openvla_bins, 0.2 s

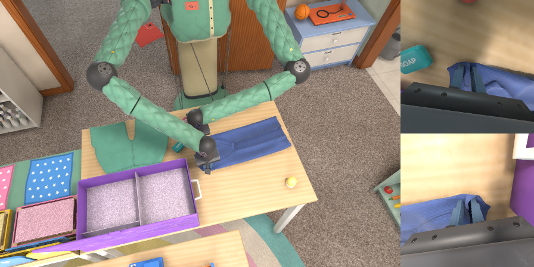R 37 161 1367, 6 52 85, -96 27 -10, 18. L -6 38 1444, 6 51 86, 96 -27 10, 18. Base. Camera 2048, -5 -52 -85

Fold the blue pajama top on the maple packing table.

130 127 128 128 127 129 30 130 127 128 128 129 128 28 128 128 128
